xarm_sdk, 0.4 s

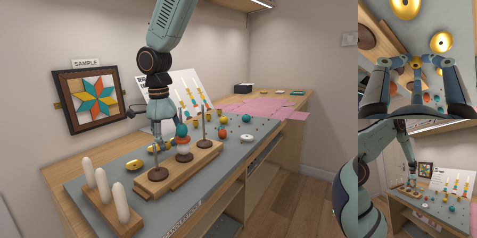R 481 100 868, -1 0 -100, 50 -87 0, 25, tips 0 -22 146, 15 9 145, -19 12 146. Base. Camera 87 421 1109, 68 -67 -31, -72 -69 -9
arm.set_servo_cartesian([481.3, 100.5, 867.7, -179.7, 0.3, 30.0])
arm.set_gripper_position(152)
arm.move_thumb(0.0, -21.8, 146.4)
arm.move_index(15.3, 9.0, 144.6)
arm.move_middle(-19.3, 11.7, 146.1)
base.move(0.0, 0.0, 0.0)

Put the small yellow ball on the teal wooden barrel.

arm.set_servo_cartesian([481.5, 100.5, 888.8, -179.7, 0.4, 35.0])
arm.set_gripper_position(62)
arm.move_thumb(0.0, -17.0, 144.7)
arm.move_index(14.1, 8.6, 144.3)
arm.move_middle(-15.3, 4.7, 144.1)
base.move(0.0, -0.1, 0.0)
